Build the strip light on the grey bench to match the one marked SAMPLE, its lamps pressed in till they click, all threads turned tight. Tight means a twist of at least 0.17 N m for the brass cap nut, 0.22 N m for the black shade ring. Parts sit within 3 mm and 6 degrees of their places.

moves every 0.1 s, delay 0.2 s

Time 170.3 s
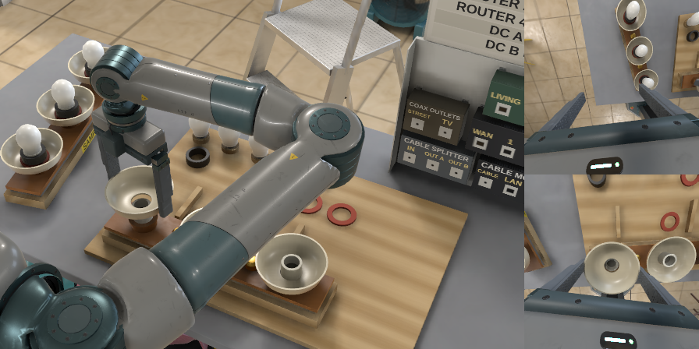C544 R442732476500600500578500437119e520674444 L349680547500600500591500458128e289616487

R501505498
R501506499
R501506499
R500507498
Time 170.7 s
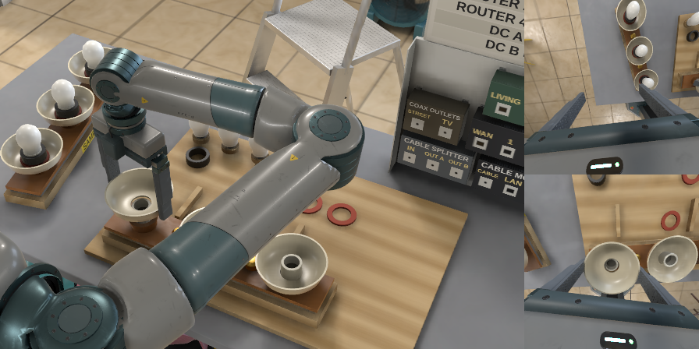C544 R441733475500600500578500437119e520675444 L349680547500600500591500458128e289616487

R500507498
R500507498
R500506498
R501506499
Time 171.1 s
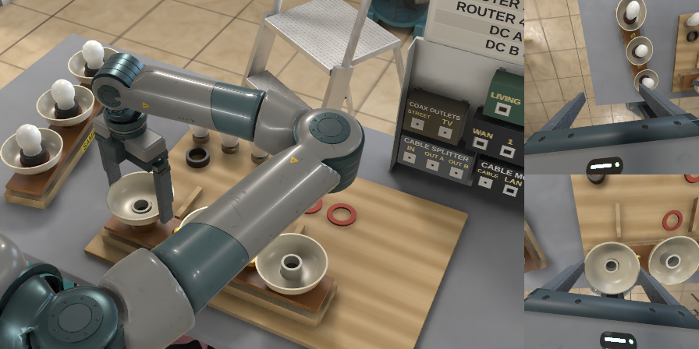C544 R442736475500600500578500437119e520676444 L349680547500600500591500458128e289616487

R501506499
R501506499
R500506498
R500507498
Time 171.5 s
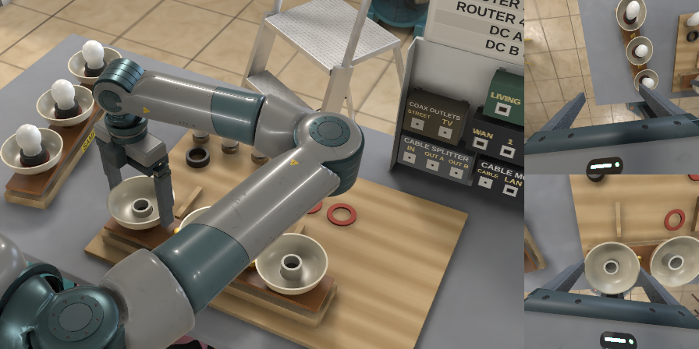C544 R442738475500600500578500437119e520678444 L349680547500600500591500458128e289616487

R500499499
hold
hold
hold
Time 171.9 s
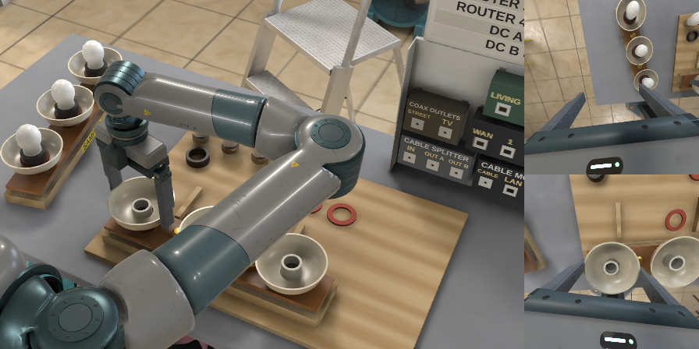C544 R442739475500600500578501437119e520678444 L349680547500600500591500458128e289616487

hold
hold
hold
R500500498
R500501498
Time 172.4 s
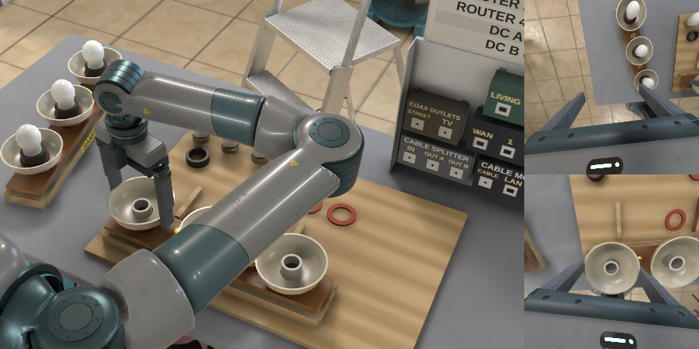C544 R442739476500600500578500437119e520678444 L349680547500600500591500458128e289616487

R501503498
R501504498
R501505499
R501504498
R501503499
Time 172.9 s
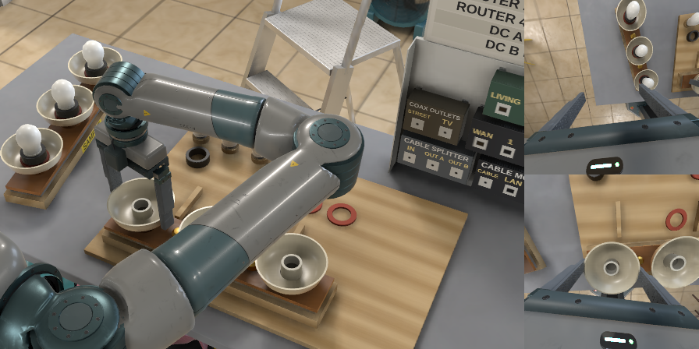C544 R442740475500600500578500437119e520679444 L349680547500600500591500458128e289616487

hold
hold
hold
R500499498500500500510
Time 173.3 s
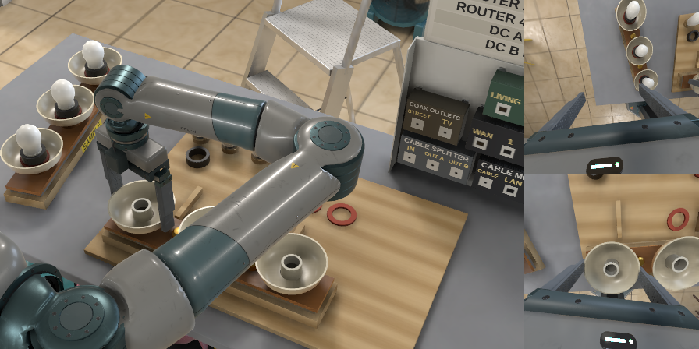C544 R442741475500600500578500437119e520680444 L349680547500600500591500458128e289616487

hold
hold
hold
R500497499
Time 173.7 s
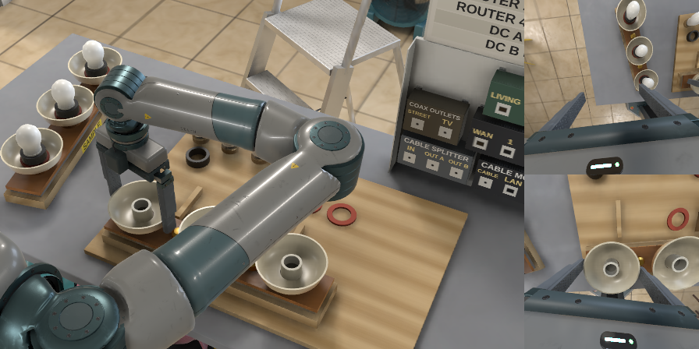C544 R442741475500600500578500437128e520680444 L349680547500600500591500458128e289616487

R501491499
R501483499
R503475500501503500500
R509471501500506500495
R524475506500509500500
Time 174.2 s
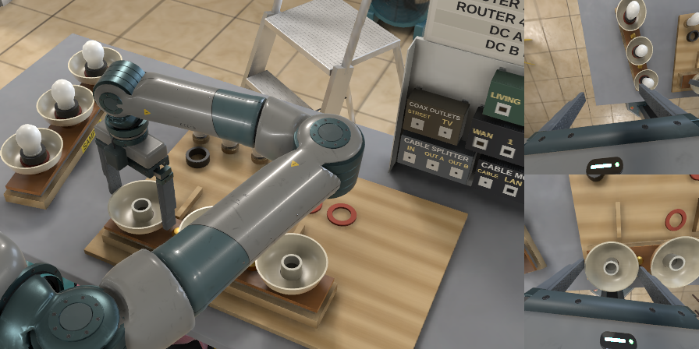C544 R442738475500600500578500437128e520679444 L349680548500600500591500458128e289616487

R540483510500511500489
R558492516500513500500
R570499519500513500489
R577505521500514500500e531508461
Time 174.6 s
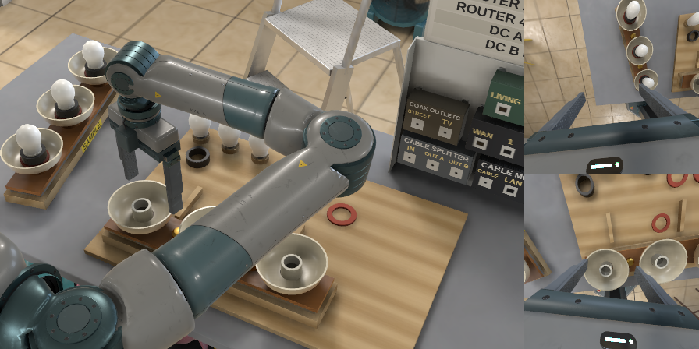C544 R448731477500600500572500431112e523674440 L349680547500600500591500458128e289616487

R579510522501514499490e528509462
R580515522501513499500e522510468
R579519522501513499489
R579522522500513499500
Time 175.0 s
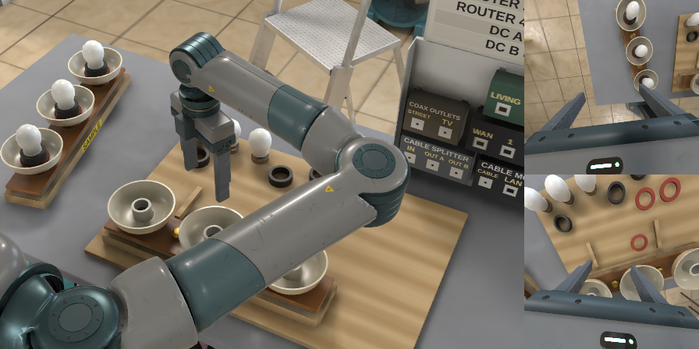C544 R474733485499600500559500420091e533676428 L350680547500600500591500458128e289616487

R577525521500513499489
R573528520500513499500
R566529518501513499500
R552527515501512499500
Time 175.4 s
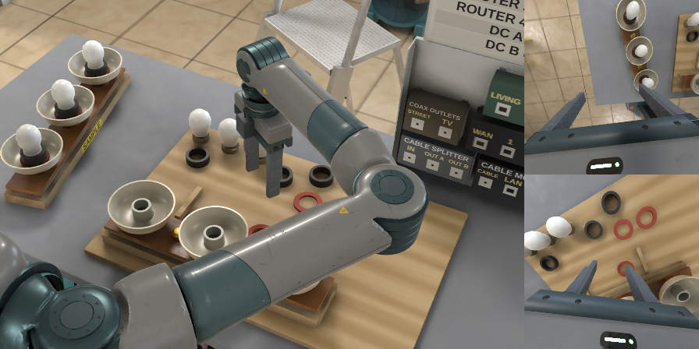C544 R496739492499600499549500413069e539680419 L350680547500600500591500458128e289616487

R538522510501510499500
R523515506501507499500
R512509503
hold
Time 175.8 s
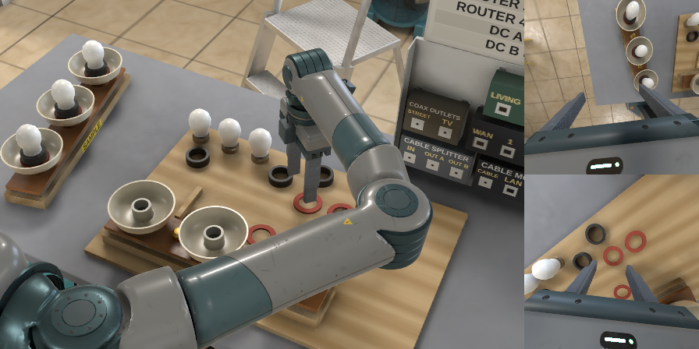C544 R516748498499600499535500406069e540685416 L350680547500600500591500458128e289616487

hold
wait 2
R500499499
hold
R499499500
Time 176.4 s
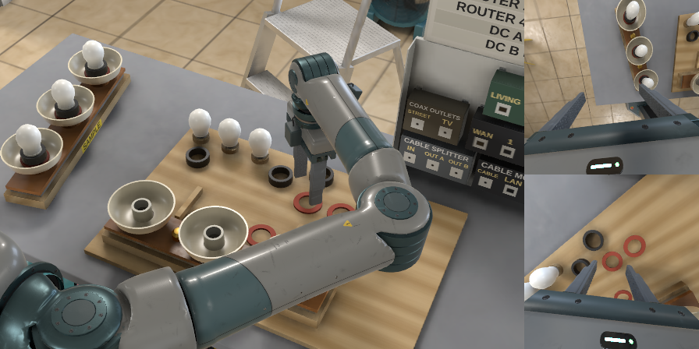C544 R518750499500600500533500406069e541686416 L350680547500600500591500458128e289616487

hold
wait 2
R501507498
R501515497
R501523497
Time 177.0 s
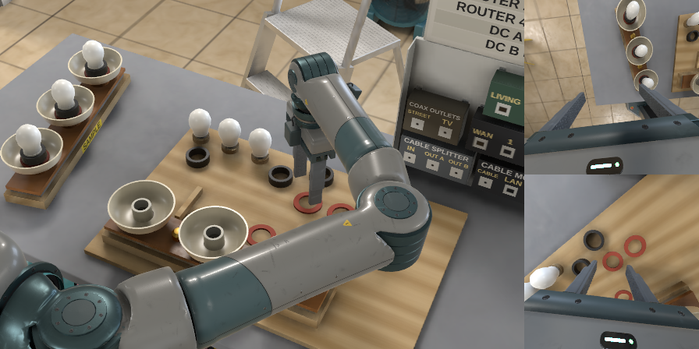C544 R518750499500600500533500406069e540686416 L350680547500600500591500458128e289616487

R500526497
R500521498
R500513499
hold
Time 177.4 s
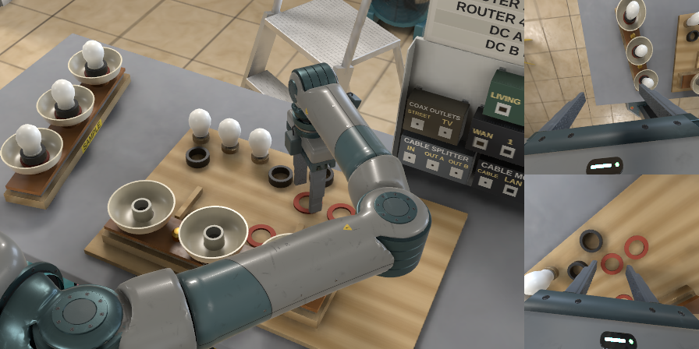C544 R518756498500600500533500406069e541689416 L350680547500600500591500458128e289616487

R500502499500500500476
hold
hold
hold
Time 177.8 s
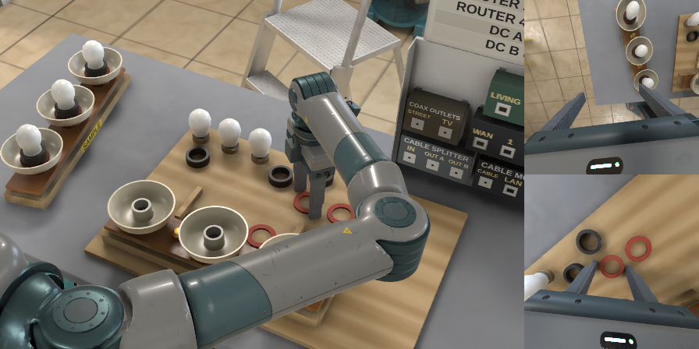C544 R518760498500600500533500406069e540691416 L350680547500600500591500458128e289616487

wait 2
R499491499
R499481498
R499463493
R497449485
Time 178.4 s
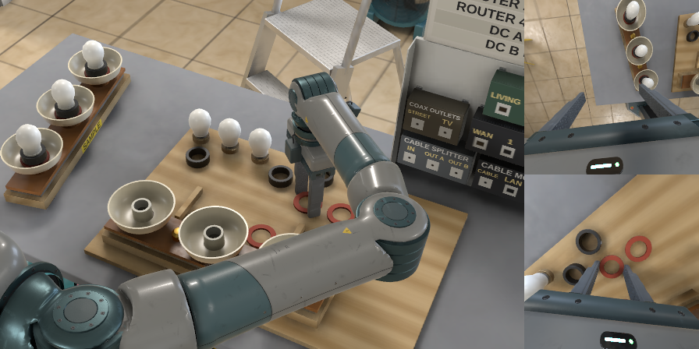C544 R518760498500600500533500406057e540691416 L350680547500600500591500458128e289616487

R495441471e509471481 Le503501503
R492441458e513470470
R490449442
R488460430
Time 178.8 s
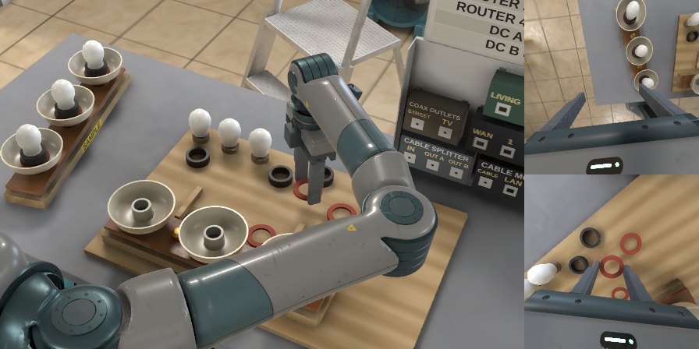C544 R518746495500600500533500406057e542684413 L350680547500600500591500458128e289616487

R487473422
R486484418
R485497418
R486506422
